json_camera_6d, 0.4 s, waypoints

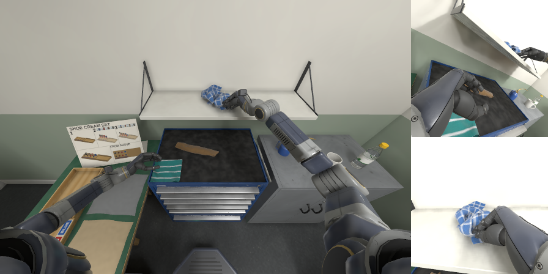R 97 -161 692, -67 20 72, 20 -88 43, 0, tips 13 48 124, 23 50 126, 2 53 127, -13 47 122, -27 49 109. L -236 126 683, 96 15 22, -1 83 -56, 30, tips 15 -24 124, 21 -69 125, 4 -69 126, -13 -70 122, -27 -71 109. Base. Head 0 46. Camera 1698, 0 -70 -72
{"right": {"position": [0.097, -0.161, 0.692], "rotation": [-0.719, -0.430, -0.545, 0.198, -0.879, 0.434], "gripper": 0.000, "thumb": [0.013, 0.048, 0.124], "index": [0.023, 0.050, 0.126], "middle": [0.002, 0.053, 0.127], "ring": [-0.013, 0.047, 0.122], "little": [-0.027, 0.049, 0.109]}, "left": {"position": [-0.236, 0.126, 0.683], "rotation": [0.263, -0.538, -0.801, -0.006, 0.829, -0.559], "gripper": 0.030, "thumb": [0.015, -0.024, 0.124], "index": [0.021, -0.069, 0.125], "middle": [0.004, -0.069, 0.126], "ring": [-0.013, -0.070, 0.122], "little": [-0.027, -0.071, 0.109]}, "base": [0.000, 0.000, 0.000], "head": [0.002, 0.798]}

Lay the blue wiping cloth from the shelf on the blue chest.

{"right": {"position": [0.097, -0.163, 0.689], "rotation": [-0.721, -0.429, -0.543, 0.204, -0.882, 0.425], "gripper": 0.000, "thumb": [0.019, 0.076, 0.110], "index": [0.019, 0.032, 0.118], "middle": [0.005, 0.040, 0.121], "ring": [-0.013, 0.047, 0.122], "little": [-0.028, 0.049, 0.109]}, "left": {"position": [-0.237, 0.126, 0.683], "rotation": [0.267, -0.528, -0.806, -0.019, 0.834, -0.552], "gripper": 0.030, "thumb": [0.015, -0.024, 0.125], "index": [0.021, -0.069, 0.126], "middle": [0.004, -0.069, 0.126], "ring": [-0.013, -0.070, 0.122], "little": [-0.027, -0.071, 0.109]}, "base": [-0.001, 0.000, 0.000], "head": [0.003, 0.797]}
